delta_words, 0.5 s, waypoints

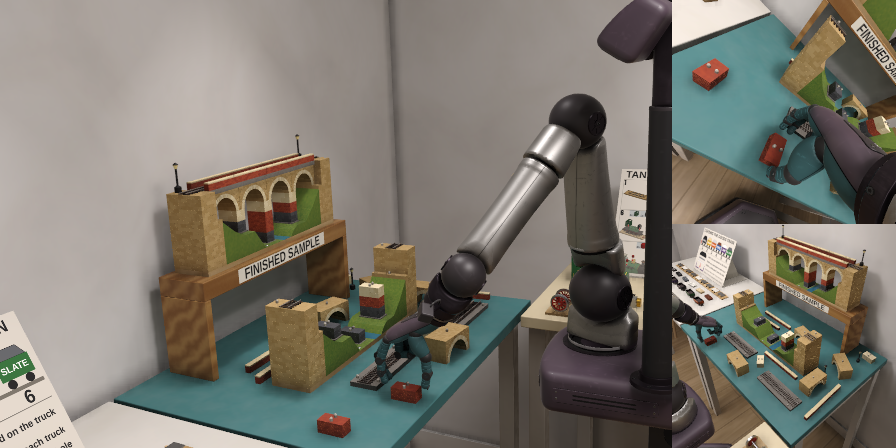R 90 603 1297, 0 100 0, -86 0 51, 63, tips 15 7 125, 24 86 126, 6 86 125, -10 41 65, -22 39 60. Camera 643, -1 23 97, 100 6 0

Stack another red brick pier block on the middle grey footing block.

R down 19 near 1 tipaway 0 close 15t500507500i500492500m500491500r500500500l500500500
